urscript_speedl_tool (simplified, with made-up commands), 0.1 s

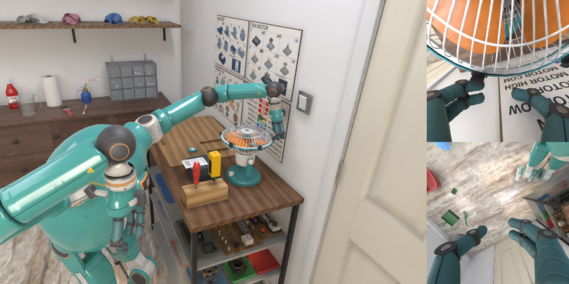R -170 490 494, 1 100 -1, 14 1 99, 36, tips 0 -27 145, 12 26 147, -12 26 146. L 324 593 1276, 21 98 4, -6 -3 100, 40, tips 0 29 129, 12 -28 130, -12 -28 130. Base. Camera 821, 1 44 90, 100 -3 0

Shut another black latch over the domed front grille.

right: speedl(in_tool([0.000, 0.000, 0.000, 0.00, 0.00, 0.00]), a=5)
right: rq_move(183)
right: set_thumb([0.000, 0.000, 0.000])
right: set_index([0.000, 0.000, 0.000])
right: set_middle([0.000, 0.000, 0.000])
left: speedl(in_tool([0.000, 0.050, -0.046, -0.04, -0.01, -0.64]), a=5)
left: rq_move(174)
left: set_thumb([0.000, 0.000, 0.000])
left: set_index([0.000, 0.000, 0.000])
left: set_middle([0.000, 0.000, 0.000])
set_base([0.000, 0.000, 0.00])
